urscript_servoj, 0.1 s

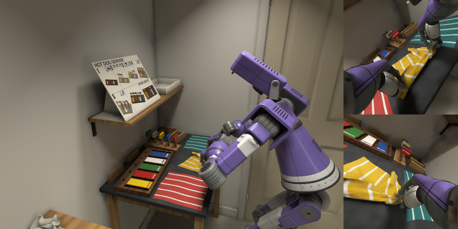R joints 58 29 -61 124 8 -97 68, 433 -52 50, 0 0 -100, 100 -6 0, 0, tips 17 57 119, 24 61 125, 5 40 120, -13 50 122. L joints 61 50 -70 138 12 -88 75, 379 113 51, 0 -1 -100, -100 4 0, 0, tips 16 -52 119, 23 -55 125, 3 -54 125, -13 -49 122. Torso joints 424. Base. Camera -155 1137 792, 58 -74 -34, -79 -61 -2
servoj([1.0170, 0.5099, -1.0684, 2.1616, 0.1390, -1.6951, 1.1953]) # right
rq_move(255) # right
set_thumb([0.017, 0.057, 0.119]) # right
set_index([0.024, 0.061, 0.125]) # right
set_middle([0.005, 0.040, 0.120]) # right
set_ring([-0.013, 0.050, 0.122]) # right
servoj([1.0568, 0.8648, -1.2251, 2.4112, 0.2125, -1.5353, 1.3158]) # left
rq_move(255) # left
set_thumb([0.016, -0.052, 0.119]) # left
set_index([0.023, -0.055, 0.125]) # left
set_middle([0.003, -0.054, 0.125]) # left
set_ring([-0.013, -0.049, 0.122]) # left
set_torso([0.424])
set_base([0.000, 0.000, 0.0000])

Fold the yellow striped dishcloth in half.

servoj([0.9771, 0.5415, -1.0892, 2.1836, 0.1081, -1.6622, 1.2043]) # right
set_thumb([0.021, 0.079, 0.103]) # right
set_index([0.020, 0.041, 0.116]) # right
set_middle([0.005, 0.038, 0.119]) # right
servoj([1.0362, 0.8590, -1.2815, 2.4126, 0.1486, -1.5322, 1.3534]) # left
set_thumb([0.020, -0.075, 0.105]) # left
set_index([0.019, -0.034, 0.114]) # left
set_middle([0.005, -0.043, 0.119]) # left
